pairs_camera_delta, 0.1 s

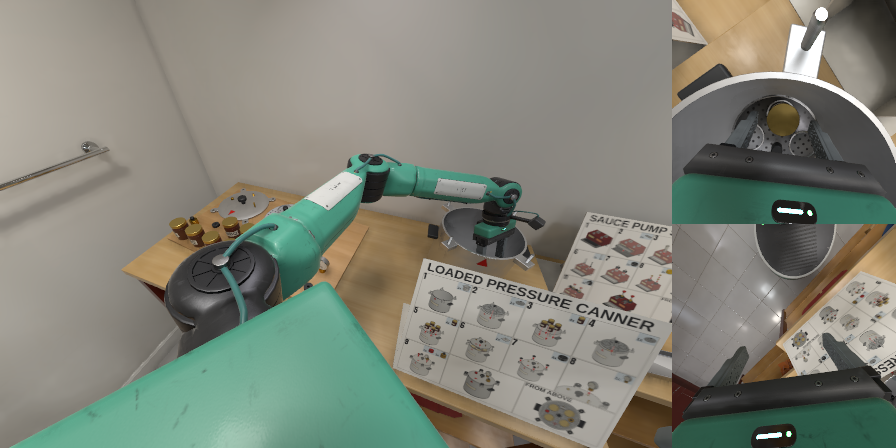R 369 248 185, 0 75 66, -54 -55 63, 110. L 469 104 682, 15 91 39, -91 28 -31, 74. Base. Head 57 41. Camera 1455, 0 -75 -66

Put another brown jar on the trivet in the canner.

R: position x=+0 y=+0 z=+0 rotation rx=+0.0 ry=+0.0 rz=+0.0 | L: position x=-1 y=-39 z=-35 rotation rx=-0.1 ry=+0.0 rz=+0.2 | base forward=+0 left=+0 turn_left=+0.0 | head pan=-0.1 tilt=+0.0
